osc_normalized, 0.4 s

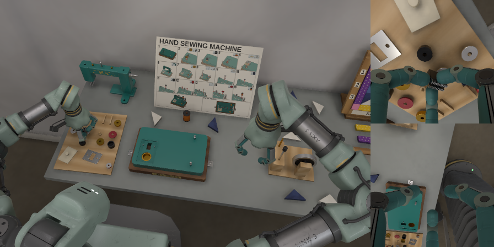R 411 -328 290, 0 0 -100, -94 34 0, 41, tips 0 -29 147, 25 15 146, -25 15 146. L 533 296 46, 0 1 -100, 20 98 1, 13, tips 0 16 132, 11 -6 131, -13 -8 132. Base. Camera -35 -185 1047, 56 8 -83, 15 -99 1

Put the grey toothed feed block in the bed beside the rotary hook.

[0.001, -0.003, -0.001, 0.000, 0.000, 0.000, 0.41, 0.000, 0.000, 0.000, 0.000, 0.000, 0.000, 0.000, 0.000, 0.000, -0.054, -0.563, 0.135, -0.008, 0.007, -0.168, 1.00, 0.000, 0.000, 0.000, 0.000, 0.000, 0.000, 0.000, 0.000, 0.000, 0.000, 0.000, 0.000]
